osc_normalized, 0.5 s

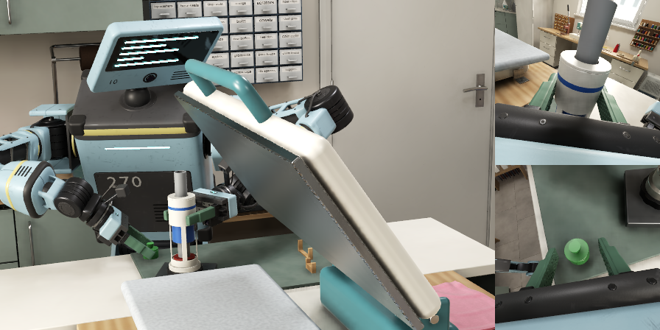R 465 63 30, -13 76 -64, 98 18 0, 63. L 610 160 147, 77 -63 -7, -64 -77 0, 57. Camera 2248 371 622, -98 -4 -22, -3 100 -3

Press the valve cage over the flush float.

[-0.003, 0.019, -0.022, 0.000, 0.000, 0.000, -0.14, -0.001, -0.003, -0.015, 0.000, 0.000, 0.000, 0.15]
